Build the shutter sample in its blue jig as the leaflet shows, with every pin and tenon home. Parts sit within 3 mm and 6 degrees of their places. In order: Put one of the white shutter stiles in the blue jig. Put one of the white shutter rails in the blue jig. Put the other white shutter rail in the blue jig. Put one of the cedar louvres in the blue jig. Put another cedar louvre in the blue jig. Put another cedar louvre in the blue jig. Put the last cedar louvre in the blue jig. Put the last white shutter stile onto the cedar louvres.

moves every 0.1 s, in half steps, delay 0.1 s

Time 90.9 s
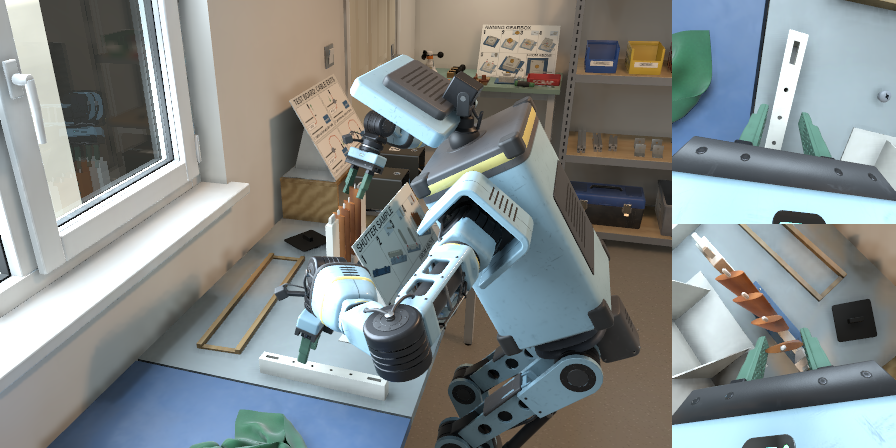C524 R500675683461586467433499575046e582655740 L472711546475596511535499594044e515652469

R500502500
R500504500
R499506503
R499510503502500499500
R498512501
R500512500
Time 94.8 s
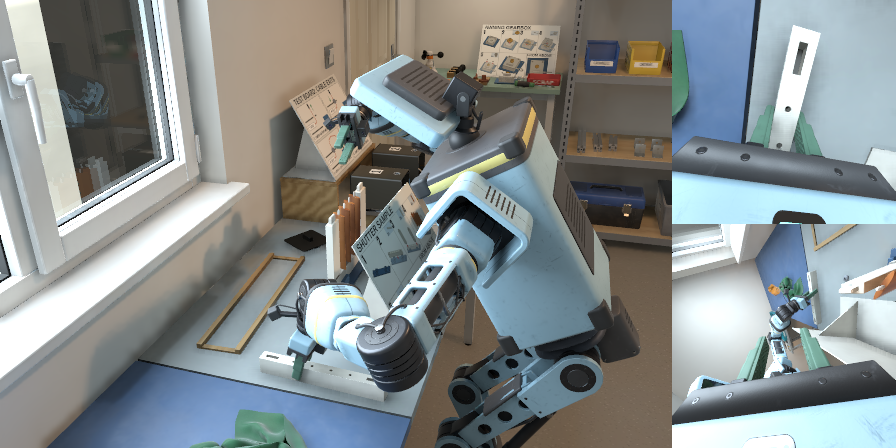C524 R491630644466536413525593528045e560650733 L468724548475596512537498593028e513659471

R485472472475516483500
R491484484487510491500
R498492495494504496500
hold
R500500500
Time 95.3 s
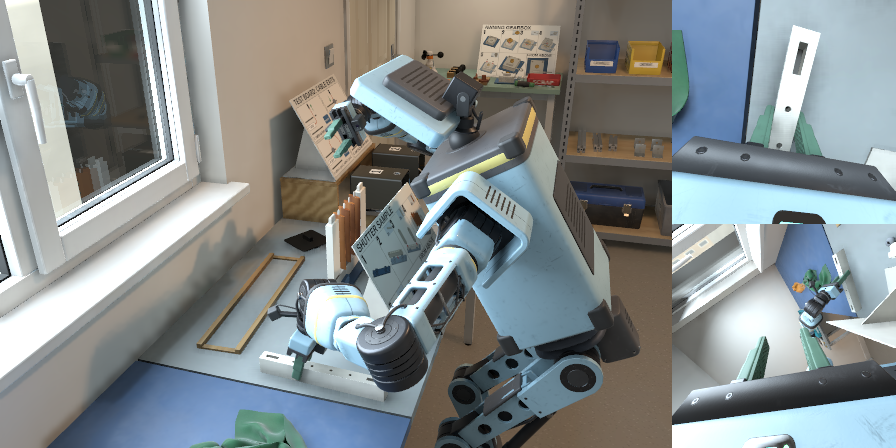C524 R488624639461525412538592509045e558650732 L468724548475596512537498593028e513659471

hold
L498498501
L498488501
L499472503502498499500
L501448508506498495500
L502426514514498492500
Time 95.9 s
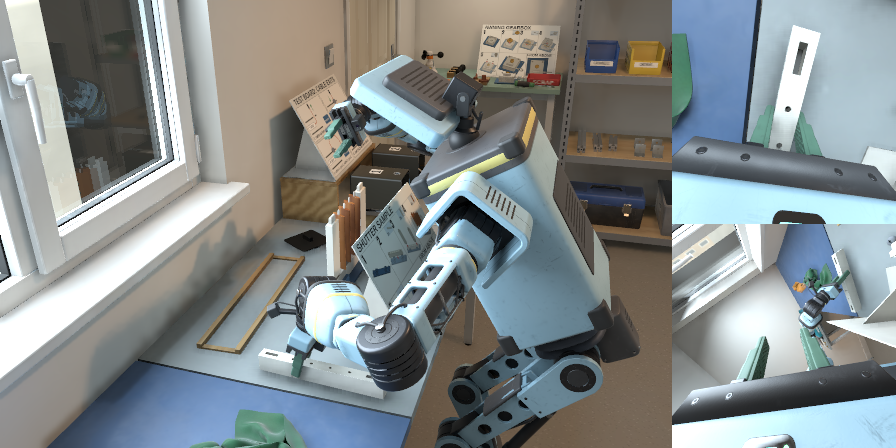C524 R488624639461525412538592509045e558650732 L467720548476596513537496593028e513657471

L500406524525496487500
L502396532534494482500
L502392543539494480500
L503394549542494476500e496476500
L503396554542492476500
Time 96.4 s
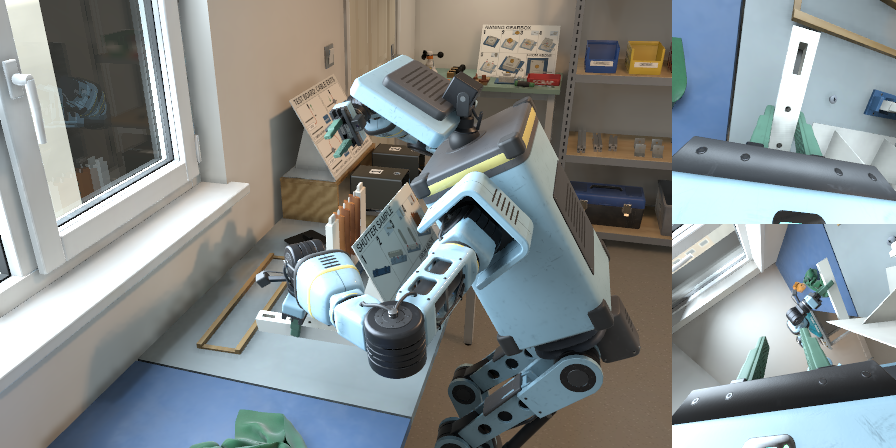C524 R488624639461525412538592509045e558650732 L468694556489592538530466589028e514649469

L502394558542490476500
L503400565541490475500
L501402570543488474500
L502406576543486474500
L500412581543484474500
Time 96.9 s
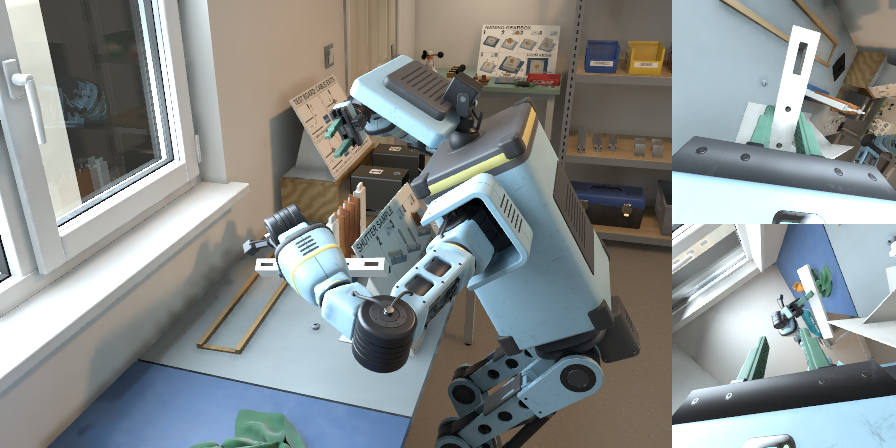C524 R488624639461525412538592509045e558650732 L469666573504571571508429570028e507651474

L498418587543482474500
L496428592543478474500e467520533
L494434597544472476500
L492442598543468478500
L493456582535470486500
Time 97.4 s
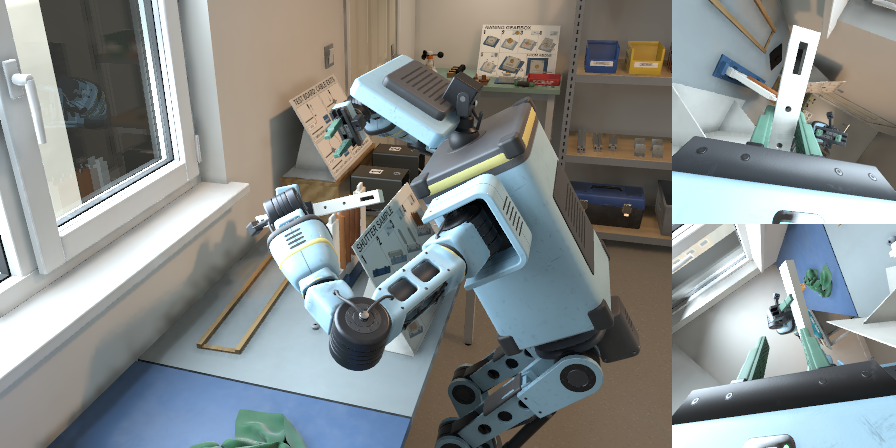C524 R488624639461525412538592509045e558650732 L469645599500536593476409535028e497658484

L495464566529474491500e477502526
L497468556525474493500e477496526
L500472553523476494500e474514538
L503472556522480495500e469544558
L504472553520480495500e470570579
